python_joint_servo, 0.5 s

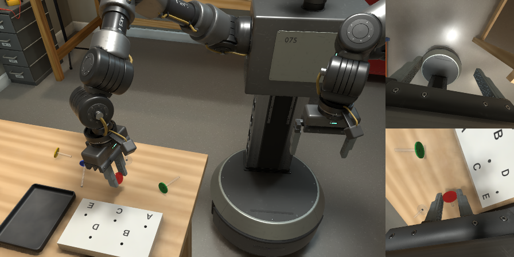R joints -41 140 13 87 -44 41 -122, 541 -498 56, 4 12 -99, 95 -31 0, 29. L joints 138 -7 -124 100 -42 41 -161, 457 -16 107, 0 0 -100, 0 -100 0, 110. Torso joints 533. Camera 1034 -267 654, -75 -7 -65, -9 100 0
right.servo_j([-0.712, 2.442, 0.220, 1.515, -0.763, 0.723, -2.134])
right.gripper.move(0.029)
left.servo_j([2.415, -0.114, -2.171, 1.743, -0.725, 0.715, -2.802])
left.gripper.move(0.110)
torso.move(0.533)

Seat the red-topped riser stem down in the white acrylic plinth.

right.servo_j([-0.629, 2.326, 0.289, 1.618, -0.729, 0.561, -1.956])
right.gripper.move(0.000)
